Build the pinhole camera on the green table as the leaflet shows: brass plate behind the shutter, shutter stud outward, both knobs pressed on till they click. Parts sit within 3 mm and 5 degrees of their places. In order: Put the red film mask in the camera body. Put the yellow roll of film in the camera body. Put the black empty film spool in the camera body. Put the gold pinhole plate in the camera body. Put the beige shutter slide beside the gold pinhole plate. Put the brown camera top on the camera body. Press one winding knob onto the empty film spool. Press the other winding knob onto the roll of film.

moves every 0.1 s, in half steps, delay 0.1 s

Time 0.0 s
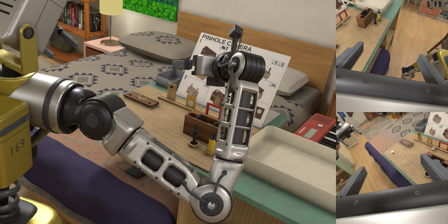C526 R523580485459534585591515538110e534627410 L423599549581544461455505411110e334620535

hold
R500494500 L500494500
R500480500e500480500 L500480500e500482500
R500464500e500464500 L500464500e500464500
R500456500e500456500 L500456500e500456500
R500456500e500456500 L500456500e500456500
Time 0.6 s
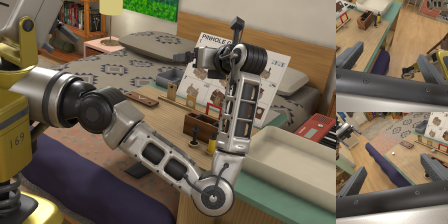C526 R523575485459534585591515538110e534623410 L423593549581544461455505411110e335616535

R500462500e497460499 L500462500e499458498
R500476500e497476499 L500476500e497472499
R500492500
hold
hold
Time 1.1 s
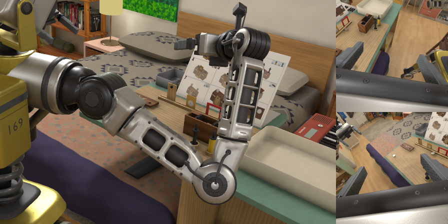C526 R523568485459534585591515538110e534615410 L423587549581544461455505411110e334608535

hold
hold
B500500498
B501500493
B501500485
B502500477
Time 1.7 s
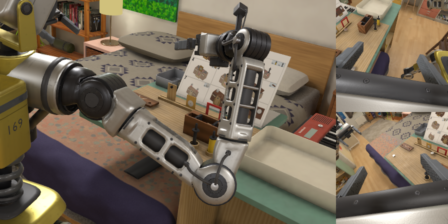C526 R524568483460534585592515537110e533615409 L425586549581544460454505411110e335608536

L502500499 B503500469
R499500498 B503500461
B503500453
R501500497 B504500446
B505500441
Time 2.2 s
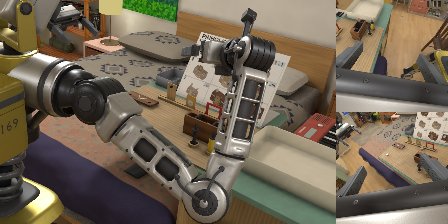C526 R529568468473534590596515523110e529615396 L441586547574544449441505419110e349608547

B506499435
L502500499 B506499430
B506500426
R499500498 B506500423
B506499421
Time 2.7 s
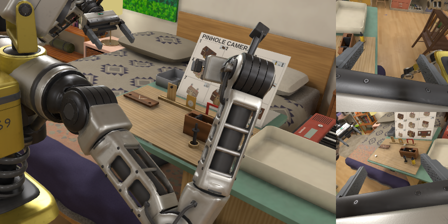C526 R533568440497533594599515497110e515615371 L469586540558544431422505437110e379608563

B507499419
B507500418
B507500418
B506499419
B506499421
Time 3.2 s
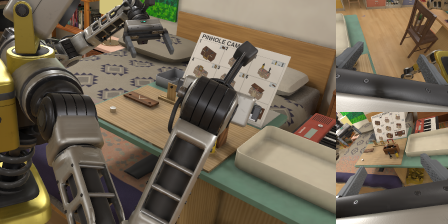C526 R529568407526534590593515467110e490615347 L498587522534544417407505464110e419608571

B506500424
B506500428
B506500432
B505500437
B505500442
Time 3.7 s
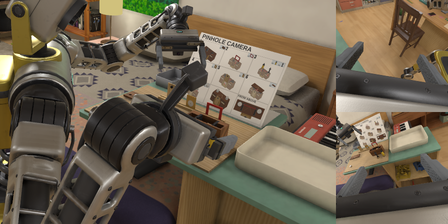C526 R516568380550533580581515443110e461615333 L518586498510544411401505491110e456608568

B504499449
R501500502 B504499456
B503500463
L499500503 B502500471
R501500502 B501500479
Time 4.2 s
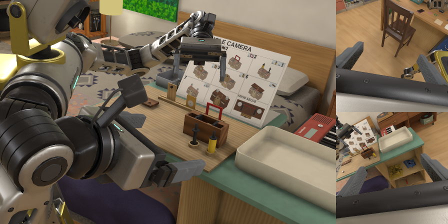C526 R505568365563534570569515430110e441615328 L527586481495544410400505508110e480608559

B501500487
R503500501
L501500502
hold
hold
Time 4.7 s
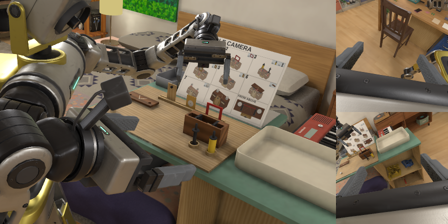C526 R503568363566534568567515428110e436615327 L528586478492544410401505511110e485608557

hold
hold
L503506503503496503500
L511516511508490510500
L520530522517480519500
L530544535525470529500e495490509
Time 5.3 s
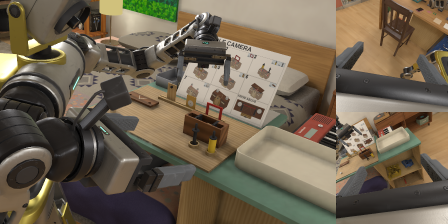C526 R503568363566534568567515428110e436615327 L529588479494546411400501508110e484607558

L537556548532460536500e495490509
L541566563536448541500e489486515
L544572581538438545500e483480522
L542572597541430546500e482482520
L536570609540422544500
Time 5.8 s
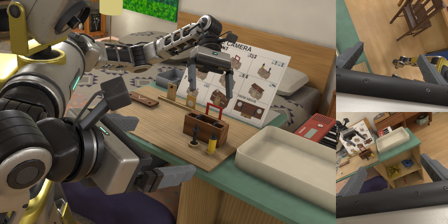C526 R503568363566534568567515428110e436615327 L539604495507570429412471463110e481604562

L526564617538418541500
L518556622537416537500
L511546621534418531500
L504536611531424524500
L498526596527434517500
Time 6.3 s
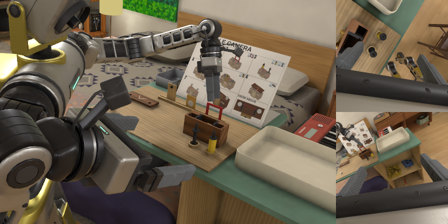C526 R502568363566534568567515427110e436615327 L546619523516592464470470409110e476598567

L494518580521448513500
L494512559515462509500
L497506534510478504500
L498502512504492500500
hold
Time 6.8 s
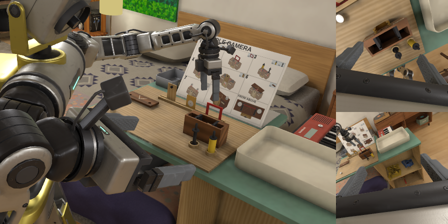C526 R503568363566534568567515428110e436615327 L545625546513599492523489403110e473596570

L499500498500500500500
hold
L501500502500500500496
L508508519502494499500
L515518541506486500492
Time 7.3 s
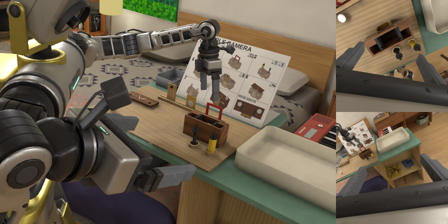C526 R503568363566534568567515428110e436615327 L545625546514599493524490403106e473596570

L522528564510472498500
L528534579515458494493
L532540588519450492500
L533542590520448490500
L531542587518450486500
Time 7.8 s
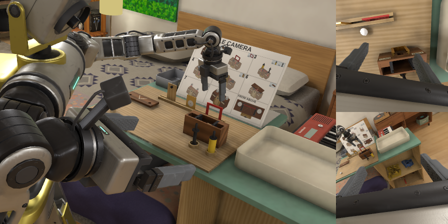C526 R502568363566534568567515427110e436615327 L552634566517598511556499417091e473597569

L526544580517454484500
L521540563513466488500
L515534541508480493500
L508522520
L503508507501498497500
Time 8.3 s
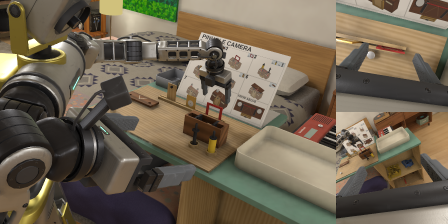C526 R503568363566534568567515427110e436615327 L558644583520594527579501438091e475600568

hold
hold
L499520498500500500493
L499540498500500500491
L499538498
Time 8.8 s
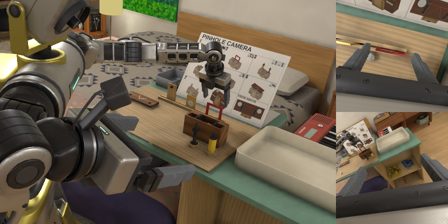C526 R502568363566534568567515428110e436615327 L558648583521594527579500438082e474601568

L500524500
hold
L500504500
hold
L500500500500498500460
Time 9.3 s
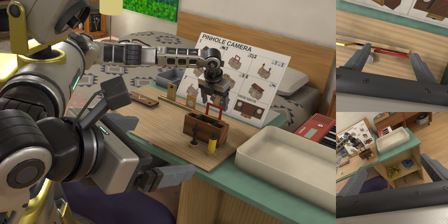C526 R503568363566534568567515428110e436615327 L558652583521594527579500439082e474603567

L500498500500498500460
L500498500500500500460
L500500500500502500490
L500500500500500500490
L500500500500500500490
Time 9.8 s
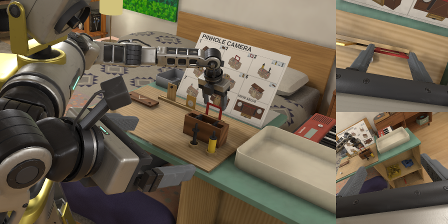C526 R503568363566534568567515428110e436615327 L558652583521594528579500439069e474603567

hold
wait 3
L500472500
L498444496
L490430471
L481428443
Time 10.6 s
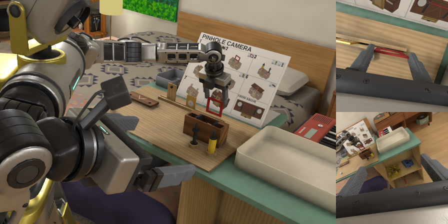C526 R503568363566534568567515428110e436615327 L557644582521594528579500439069e474601568

L471436414
L464448396
L461462384498498501500
L460474382
L468492401
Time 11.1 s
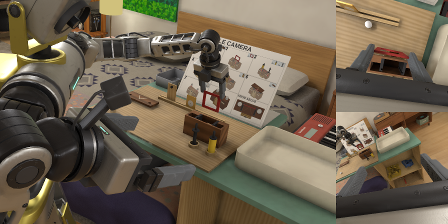C526 R503568363566534568567515428110e436615327 L549630556522594528579500439069e473598569

L477508429
L487516462
L495516487
L499510498
hold
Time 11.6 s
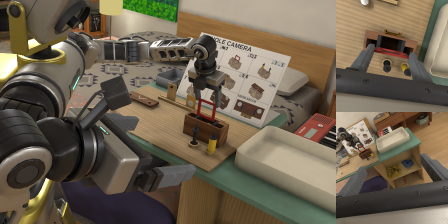C526 R503568363565534568567515428110e436615327 L544632544521594527579500439069e475601567

hold
L500502500
L500506500
L500510500
L500510500
L500510500
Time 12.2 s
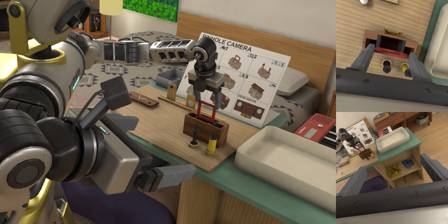C526 R503568363566534568567515428110e436615327 L544633544521594527579500439069e475601567

L500512500
L500512500
hold
L500502500
hold
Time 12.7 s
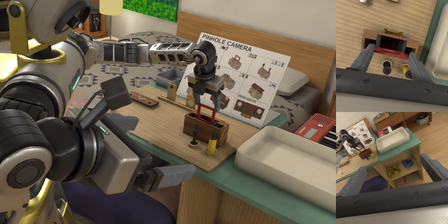C526 R503568363566534568567515428110e436615327 L544636543521594527579500439069e475602567

hold
L500516500
L500532500
L501540502
L501540502
L500536500
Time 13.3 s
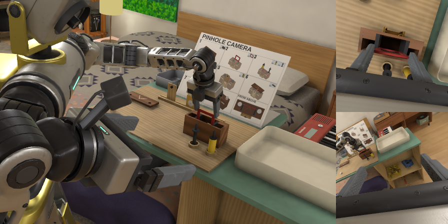C526 R503568363566534568567515428110e436615327 L544642544521594527579500439069e474604567

L500528500
L499516498
L499506498
hold
L500500500
L500500500501500502512
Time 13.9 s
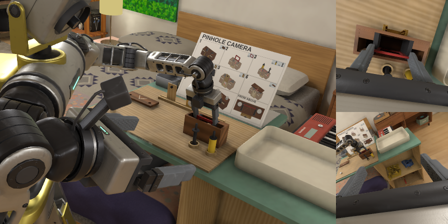C526 R503568363566534568567515428110e436615327 L544648544521594527579500439069e473606567

hold
hold
hold
L500496500
L500476500
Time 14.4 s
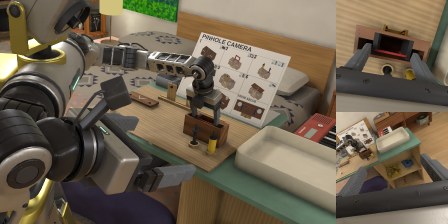C526 R503568363566534568567515428110e436615327 L544648544520594528579501439081e473606567

L500456496500502500478
L505454474500510500500
L511462448500522500460
L520478418499536498473
L524492400501546497500
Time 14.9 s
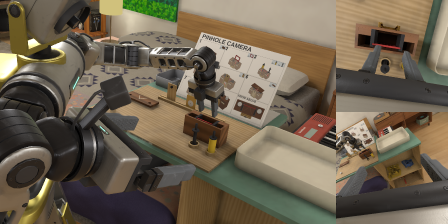C526 R502568363566534568567515427110e436615327 L546638538523594526574501433033e477604565

L519506414502538499500
L511516443502524499500
L506514474
hold
L500502500
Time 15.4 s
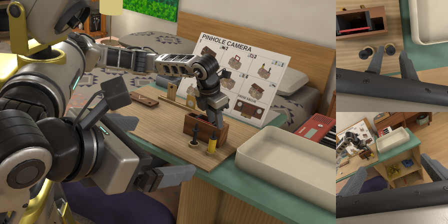C526 R503568363566534568567515427110e436615327 L550639519530593520553501415032e484606558

hold
hold
hold
L501524502500502500491
L501546502500502500488
